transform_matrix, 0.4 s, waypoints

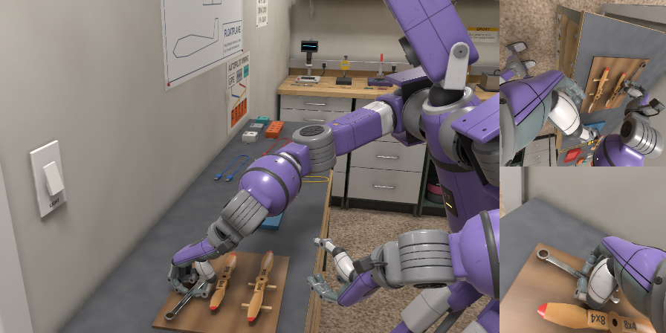R 647 120 6, 5 9 -99, 88 -47 0, 2, tips 18 34 106, 19 57 108, 7 44 65, -10 42 58. L 420 243 150, 43 -90 0, 0 0 100, 60, tips 15 -10 124, 23 -86 126, 6 -85 125, -10 -40 66. Base. Camera 623 916 583, -11 -93 -35, -99 12 1
right matrix: 0.467 0.883 0.049 0.647 0.878 -0.470 0.092 0.120 0.105 0.000 -0.995 0.006; gripper: 0.002; thumb: 0.018 0.034 0.106; index: 0.019 0.057 0.108; middle: 0.007 0.044 0.065; ring: -0.010 0.042 0.058
left matrix: 0.901 -0.003 0.434 0.420 0.434 0.003 -0.901 0.243 0.002 1.000 0.004 0.150; gripper: 0.060; thumb: 0.015 -0.010 0.124; index: 0.023 -0.086 0.126; middle: 0.006 -0.085 0.125; ring: -0.010 -0.040 0.066
base: 0.000 0.000 0.000

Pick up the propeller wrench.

right matrix: 0.467 0.883 0.050 0.647 0.878 -0.470 0.092 0.119 0.105 0.001 -0.994 0.033; gripper: 0.000; thumb: 0.018 0.035 0.105; index: 0.019 0.053 0.106; middle: 0.007 0.045 0.065; ring: -0.010 0.041 0.059
left matrix: 0.900 -0.001 0.437 0.421 0.437 0.005 -0.900 0.243 -0.001 1.000 0.005 0.150; gripper: 0.028; thumb: 0.015 -0.026 0.124; index: 0.023 -0.067 0.126; middle: 0.006 -0.069 0.125; ring: -0.010 -0.041 0.066
